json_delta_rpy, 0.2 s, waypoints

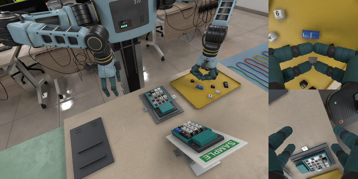R 368 -215 135, 0 0 -100, -90 43 0, 70, tips 19 -43 131, 19 43 131, -19 43 131, -19 -43 131. L 453 207 40, 9 -14 -99, -84 -54 0, 0, tips 19 7 108, 19 -7 108, -19 -10 109, -19 10 109. Base. Camera 817 -248 543, -67 18 -72, 39 91 -13

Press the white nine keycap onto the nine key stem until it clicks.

{"right": {"position": {"x": 0.1, "y": -0.1, "z": -0.1}, "thumb": {"thumb_x": 0.0, "thumb_y": -0.5, "thumb_z": -0.7}, "index": {"index_x": 0.0, "index_y": 0.5, "index_z": -0.3}, "middle": {"middle_x": 0.0, "middle_y": -0.3, "middle_z": 0.0}, "ring": {"ring_x": 0.0, "ring_y": 0.1, "ring_z": 0.0}}, "left": {"position": {"x": 6.4, "y": -26.0, "z": 8.0}, "rotation": {"roll": 0.0, "pitch": 0.1, "yaw": 16.0}, "thumb": {"thumb_x": 0.0, "thumb_y": -0.9, "thumb_z": -0.9}, "index": {"index_x": 0.0, "index_y": 1.1, "index_z": -0.5}, "middle": {"middle_x": 0.0, "middle_y": 3.6, "middle_z": -2.0}, "ring": {"ring_x": 0.0, "ring_y": -2.7, "ring_z": -2.0}}}
